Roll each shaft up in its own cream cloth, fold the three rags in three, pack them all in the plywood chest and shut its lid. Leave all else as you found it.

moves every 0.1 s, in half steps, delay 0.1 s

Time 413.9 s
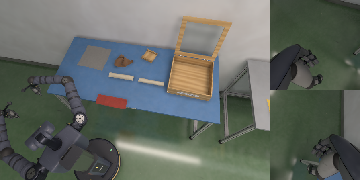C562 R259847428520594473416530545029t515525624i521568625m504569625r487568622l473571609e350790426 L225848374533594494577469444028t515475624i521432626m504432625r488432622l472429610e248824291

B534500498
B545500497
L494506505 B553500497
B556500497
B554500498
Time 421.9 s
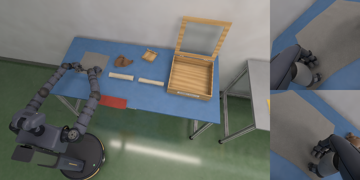C562 R384870491495600505521496598019t516531624i521564625m504565626r487565622l473567609e407805391 L336870504506600502466503406020t515470625i521435626m504435625r488436622l472433610e284825412

B455500499
Rt499496501 B467500499
B481500500
hold
Rt499498500 Lt501501500
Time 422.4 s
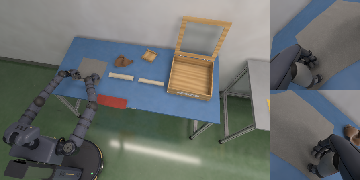C562 R382870476495600505521496598021t515528625i521564625m504564625r487565622l473567609e405805376 L334870488506600502466504406023t515473625i521435626m504435625r488436622l472433610e281825397

Lt501500500
Rt500501500
Rt500502500 Lt500498500
Lt500498500
Rt500502500 Lt500497500
Rt500503500 Lt499497500
Rt500503499
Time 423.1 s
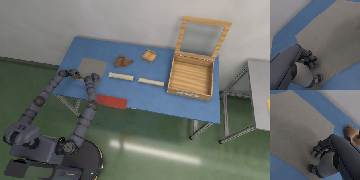C562 R382870476495600504521497598022t515527625i521564625m504564625r487565622l473567609e405805376 L334870489506600501466503406021t516472625i521435626m504435625r488436622l472433610e281825397

Lt499498500
R500502503t500502499 L500502503
hold
R498502493 L498502493
R491504475m500501500 L491504473
R485504461500498500500 L485504458500498500500t500501500
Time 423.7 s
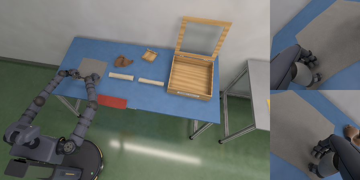C562 R381870475495600504521497598018t515531624i521564625m504564625r487565622l473567609e407803375 L333870488506600501466503406018t515468624i521435626m504435625r488436622l472433610e276828397

R482506455t501498501 L481504452t500503500
R483506456499498502500 L484506452
R484506455 L484506452498498499500t500504501
R484508455498498499500t500496501 L484506452
R484508455498498499500 L483508454499498502500t500505501
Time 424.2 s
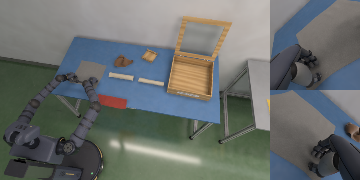C562 R377870463495600505519496598017t516532624i521564625m504565625r487565622l473567609e415798370 L329870475507600502468504405018t515468624i521435626m504435625r488436622l472433610e260838396

R484508455499498502500t499495502 L483508454499498502500
R484508455499498502500t499494502 L484508452t500506501
R484508455497498500500 L484508452497498500500
R484508455498498499500t499493501 L483508454t499506501
R483508456498498499500t499493501 L483508454t499507501
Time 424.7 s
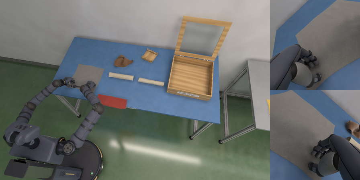C562 R373870451495600505518496598018t515531625i521564625m504565625r487565622l473567609e421795366 L325870462506600502470504405019t515469624i521435626m504435625r488436622l472433610e250844392

R486510456 L484508452499498502500
R486508456497498500500t500493501 L484508452t500507502
R484508455 L483508454
R483508456500496500500 L483508454498498499500
R484508455 L483510454t500505501
